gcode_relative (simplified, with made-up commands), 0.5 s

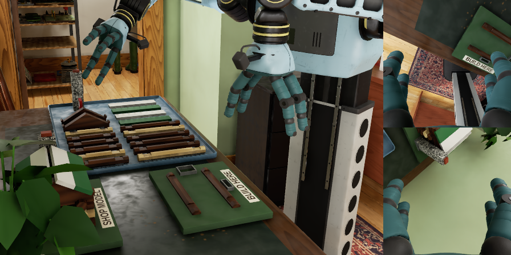R 524 -313 279, 81 25 -53, 31 58 75, 112, tips 19 -66 131, 19 66 131, -19 66 131, -19 -66 131. L 508 175 257, 0 0 -100, 0 -100 0, 112, tips 19 66 131, 19 -66 131, -19 -66 131, -19 66 131. Base. Camera 1165 617 527, -68 -64 -35, -69 72 1

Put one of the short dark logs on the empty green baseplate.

T1 G91 G1 X-32.2 Y-17.7 Z-18.3 A-13.7 B18.7 C15.9 S111.7
